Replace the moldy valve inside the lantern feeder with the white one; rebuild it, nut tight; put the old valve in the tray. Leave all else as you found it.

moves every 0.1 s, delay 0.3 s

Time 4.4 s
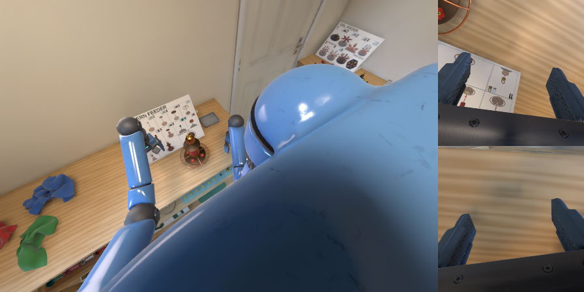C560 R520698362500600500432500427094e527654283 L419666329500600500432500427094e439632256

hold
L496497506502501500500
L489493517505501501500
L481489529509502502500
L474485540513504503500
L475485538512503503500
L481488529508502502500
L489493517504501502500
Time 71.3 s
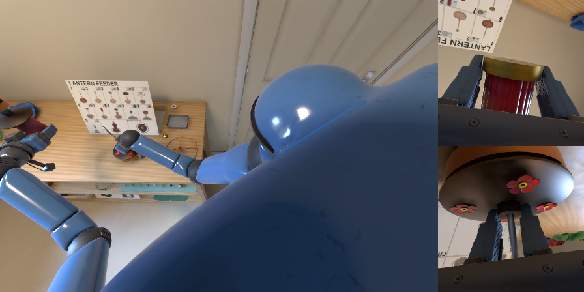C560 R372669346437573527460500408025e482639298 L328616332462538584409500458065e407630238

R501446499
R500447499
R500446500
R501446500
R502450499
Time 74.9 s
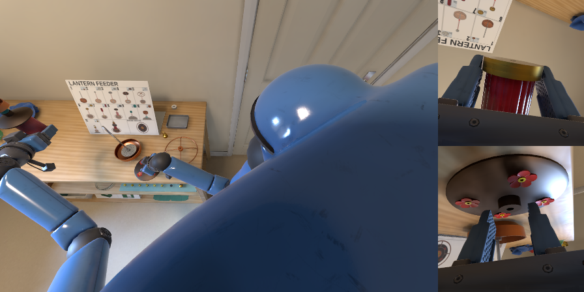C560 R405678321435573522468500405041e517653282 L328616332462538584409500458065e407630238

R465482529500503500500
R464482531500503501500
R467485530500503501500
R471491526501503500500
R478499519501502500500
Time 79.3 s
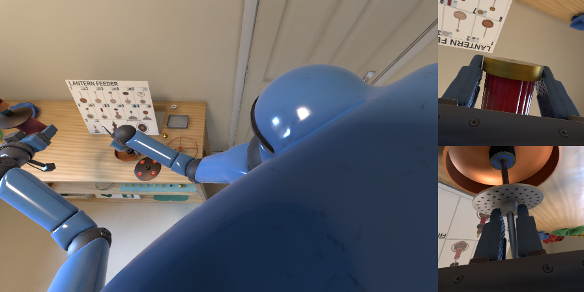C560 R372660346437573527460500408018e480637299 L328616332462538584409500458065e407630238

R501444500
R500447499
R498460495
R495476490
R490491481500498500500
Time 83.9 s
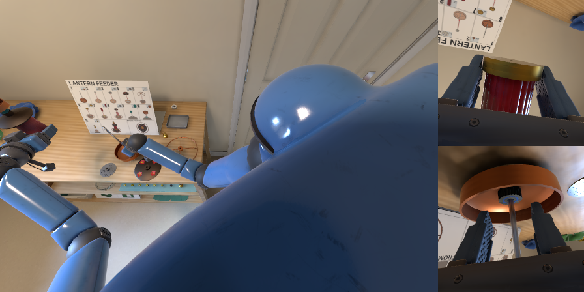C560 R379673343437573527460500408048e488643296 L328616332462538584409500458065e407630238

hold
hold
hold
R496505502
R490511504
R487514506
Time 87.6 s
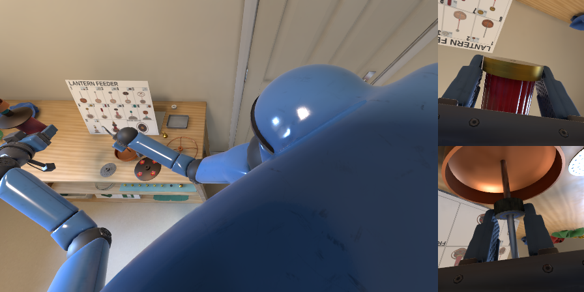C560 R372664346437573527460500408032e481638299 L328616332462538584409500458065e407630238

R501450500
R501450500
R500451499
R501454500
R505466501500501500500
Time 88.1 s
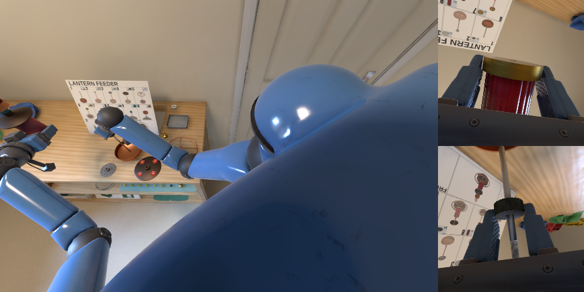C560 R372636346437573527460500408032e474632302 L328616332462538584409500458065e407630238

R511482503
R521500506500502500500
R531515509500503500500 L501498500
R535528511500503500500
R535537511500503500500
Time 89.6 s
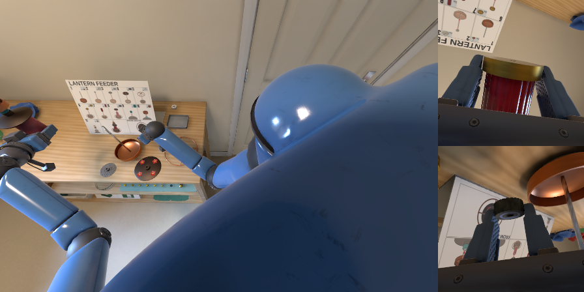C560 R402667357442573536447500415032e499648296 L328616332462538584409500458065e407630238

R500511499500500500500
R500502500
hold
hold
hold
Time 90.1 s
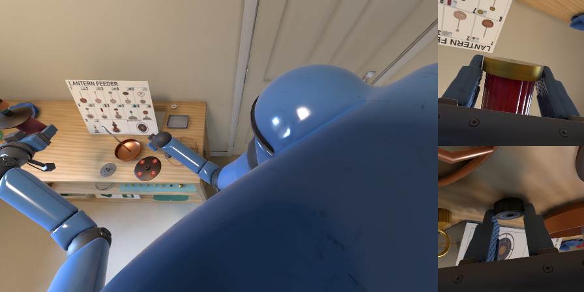C560 R404682358443573537446500416032e505650293 L328616332462538584409500458065e407630238

hold
hold
R507490495
R515482492
R520477497500502500500
R522475506499504499500
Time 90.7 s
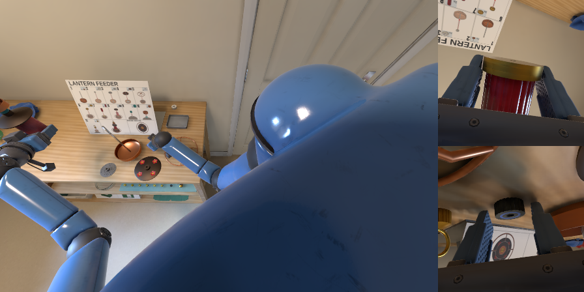C560 R404681358443573537446500416048e504650293 L328616332462538584409500458065e407630238

R523476520499506498500
R523480533499508498500
R521485543499511499500
R518491548499512499500
R515497552500511500500
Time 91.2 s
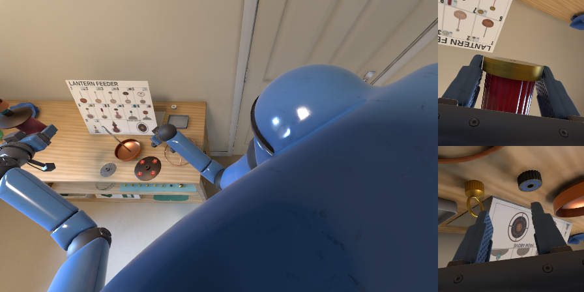C560 R416669362447574540440500420048e508651293 L328616332462538584409500458065e406630238

R513501554502510501500
R512502554502509501500
R511501554501508501500
R509502554501506501500
R508504553501506501500
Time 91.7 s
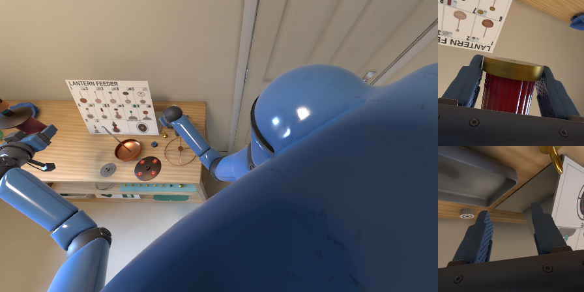C560 R424666390456574550425500434048e503647304 L328616332462538584409500458065e407630238

R504507549501505500500
R500511543501504500500
R497513531
R495512518
R496507507
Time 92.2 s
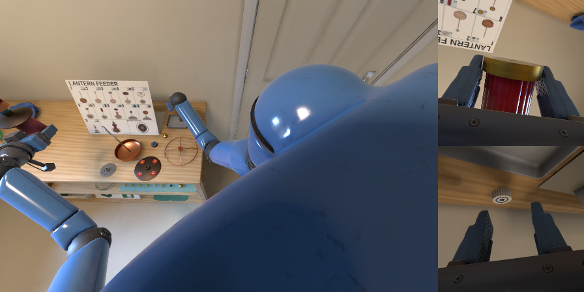C560 R428669419461573555418500442048e497638320 L328616332462538584409500458065e407630238

R499501501
R500499499
hold
hold
hold
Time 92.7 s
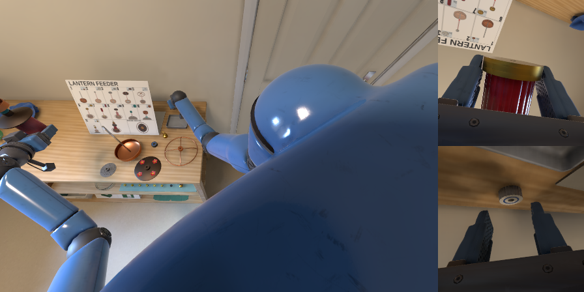C560 R426674426461573556418500443048e494632327 L328616332462538584409500458065e407630238

R497504503
R495509507
R493512510
R493513510
R494510508
R496507506
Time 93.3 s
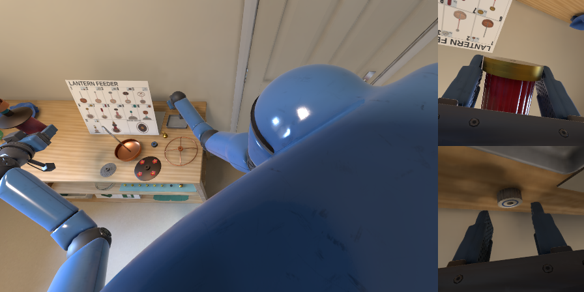C560 R425677429461573556418500443048e493630329 L328616332462538584409500458065e407630238

R498504504
R499503502
hold
R500500500
R500500500500500500494
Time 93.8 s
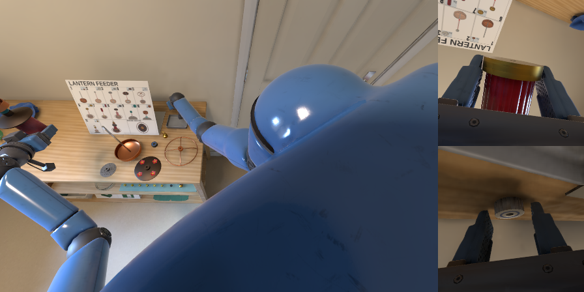C560 R422682432461573556418500443048e489624334 L328616332462538584409500458065e407630238

hold
hold
R501499499500500500494
R501499499500500500494
R501499500500500500494
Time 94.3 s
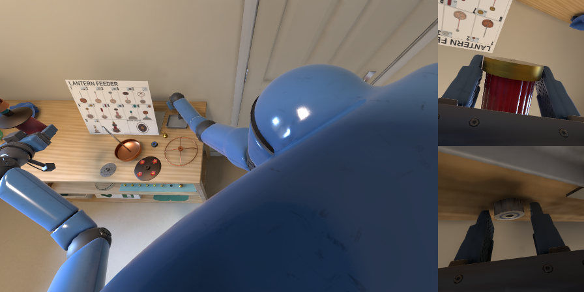C560 R422682433461573556418500443042e489622335 L328616332462538584409500458065e407630238

R501499500500500500494
R500499500500500500494
hold
hold
R501499499500500500494
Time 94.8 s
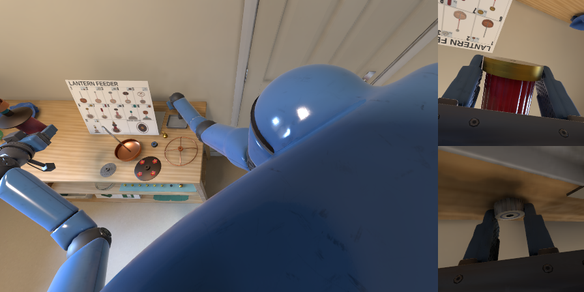C560 R422682433461573556418500443032e489623335 L328616332462538584409500458065e407630238

hold
hold
hold
R501490499
R501479497
R501471490500498500500
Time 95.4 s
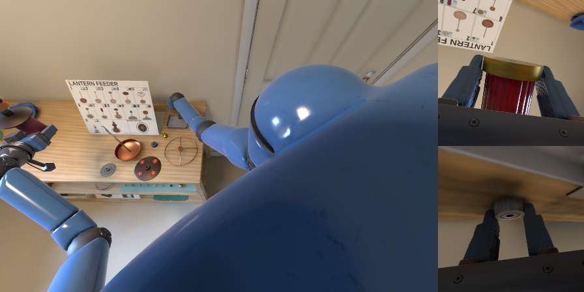C560 R422682433461573556418500443032e489623335 L328616332462538584409500458065e407630238

R502467481500496500500
R502466473500495500500
R502467468500495500500
R500469464500494501500
R498470461500492500500
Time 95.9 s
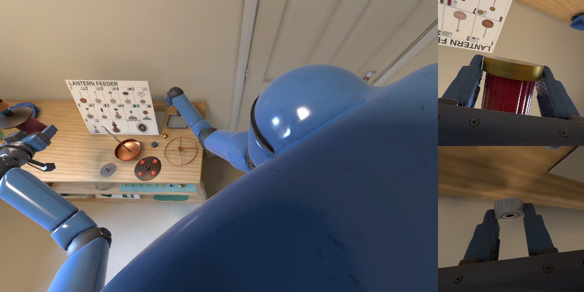C560 R422670428460573555419500441032e492628330 L328616332462538584409500458065e407630238

R495471458500492500500
R492472457500492500500
R486474457500492500500
R481476458500492500500
R475478460500493500500
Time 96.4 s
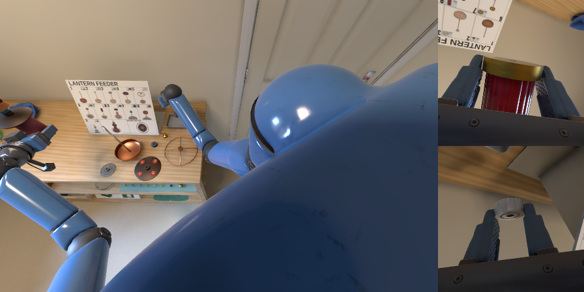C560 R422653408453573550427500431032e496637319 L328616332462538584409500458065e407630238

R471479461499493500500
R468479463499493500500
R467479464500493500500
R466479465500493500500
R467478466500493500500
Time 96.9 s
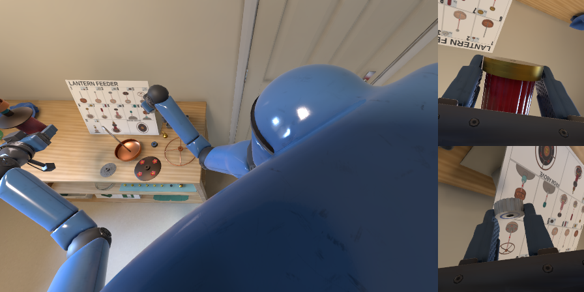C560 R408639383446573542439500421032e491639313 L328616332462538584409500458065e407630238

R467477466500494500500
R467476466500494501500
R467477466500493501500
R468479466500493500500
R470484468500494500500
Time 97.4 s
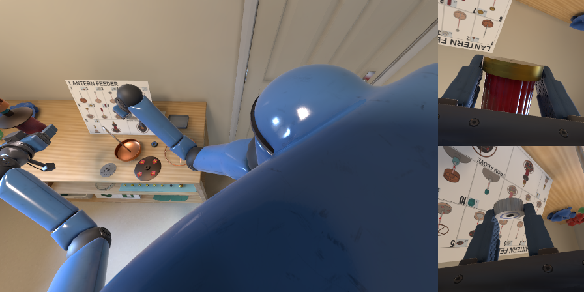C560 R389627364442573535449500414032e479633310 L328616332462538584409500458065e407630238

R475489473500494500500
R483498482
R492505490500498501500
R498504496
R500501499
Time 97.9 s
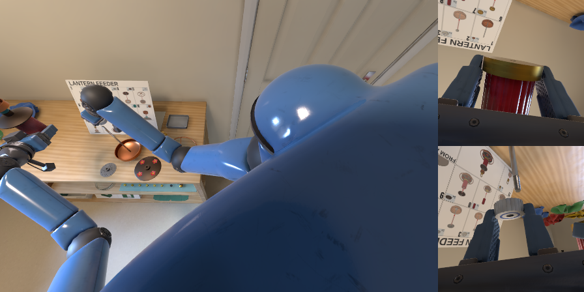C560 R373619348438573528459500409032e468626306 L328616332462538584409500458065e407630238

hold
hold
R501503500
R501506500
R501507500
R501507499
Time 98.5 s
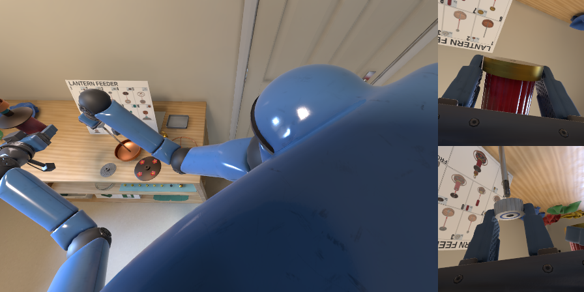C560 R372621346437573527460500408032e467626304 L328616332462538584409500458065e407630238

R501504499
hold
hold
R500512500
R501526500
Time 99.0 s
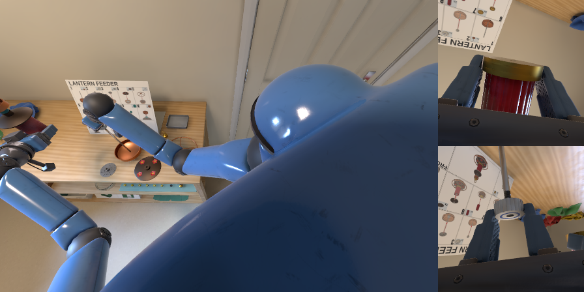C560 R372624346437573527460500408032e469628304 L328616332462538584409500458065e407630238

R501539500
R501548500
R501553499
R501553499500500500500
R501553499
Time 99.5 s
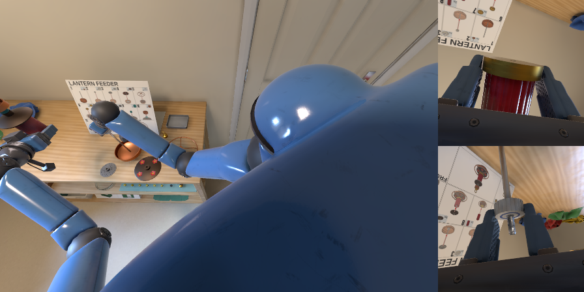C560 R372635346437573527460500408032e473631302 L328616332462538584409500458065e407630238

R501553499
R501550500
R501544500
R501532500
R501520499500500500516
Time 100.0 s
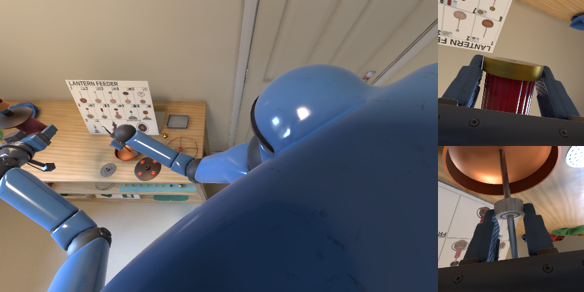C560 R372665346437573527460500408032e481638299 L328616332462538584409500458065e407630238

R501509499
hold
hold
hold
hold
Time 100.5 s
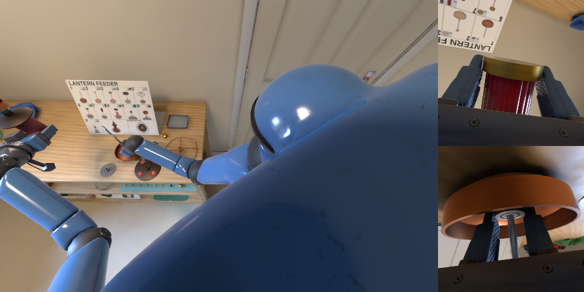C560 R372681346437573527460500408032e482639298 L328616332462538584409500458065e407630238

hold
hold
R507490496
R515481492500500500494
R521477488499500499500
R522477483499499498500
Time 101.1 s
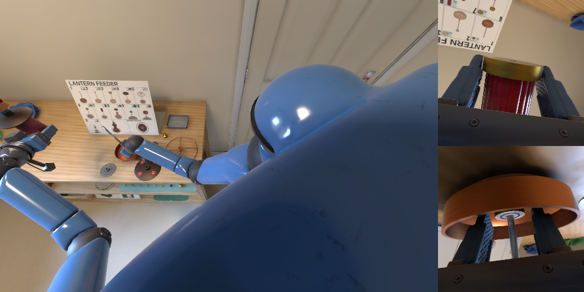C560 R372681346437573527460500408048e482639298 L328616332462538584409500458065e407630238

R513484477499498498500
R499492473499497498500
R481497467500495499494
R467497461501492501500
R461500462501491502500
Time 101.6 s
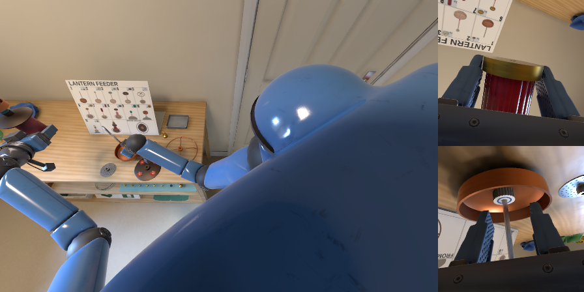C560 R381670338438575525461500408042e489644294 L328616332462538584409500458065e406630238

R460503468500491502500
R468507480500493502500
R478508490
R490506497
R498501500500499500500
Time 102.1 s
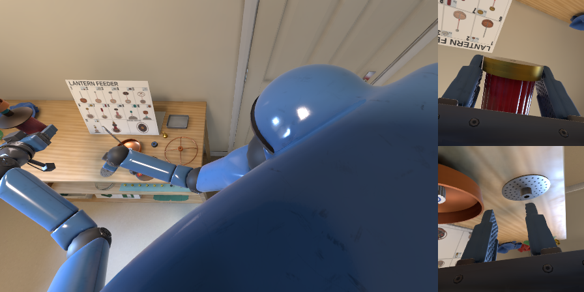C560 R364670319435574517475500403036e479639290 L328616332462538584409500458065e407630238

hold
hold
R495506501
R489512502
R486514503
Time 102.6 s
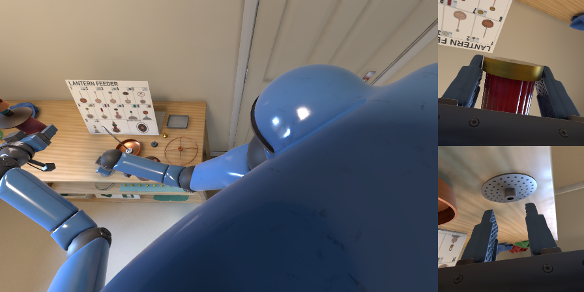C560 R358673317434573515478500402036e475636290 L328616332462538584409500458065e407630238

R486514503
R490511502
R494507501
hold
hold
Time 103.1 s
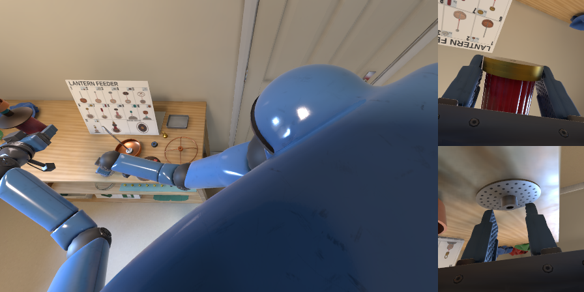C560 R353678318434573515478500402036e469631292 L328616332462538584409500458065e407630238

R501499500500500500476
hold
hold
hold
hold
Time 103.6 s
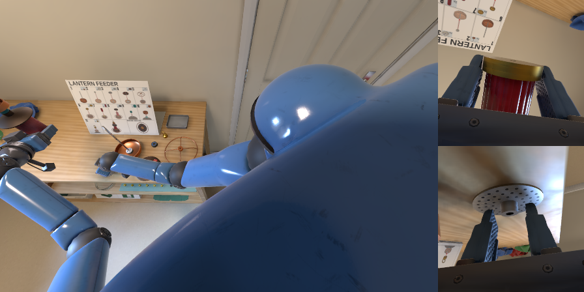C560 R351681318434573515478500402036e467630292 L328616332462538584409500458065e407630238

hold
R500499499500500501493
R500499499500500501504
R501499499500500500500
hold
R500499500
